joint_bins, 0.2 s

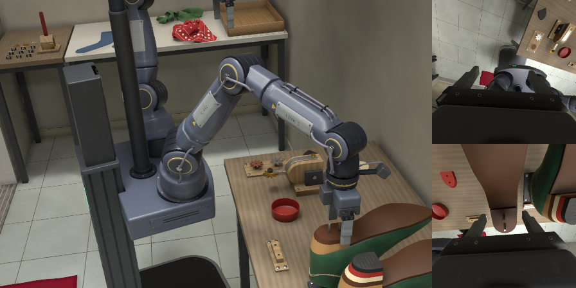R joints 27 24 -48 66 11 78 -57, 288 -655 212, 0 0 -100, -23 -97 0, 80. L joints -32 6 2 69 -18 115 28, 340 163 465, 0 0 -100, 0 -100 0, 110. Torso joints 482. Base. Camera -251 -1455 990, 27 82 -50, 94 -35 -7

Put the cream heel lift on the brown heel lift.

118 123 125 120 123 142 144 176 128 128 128 128 128 128 128 255 128 128 128 128
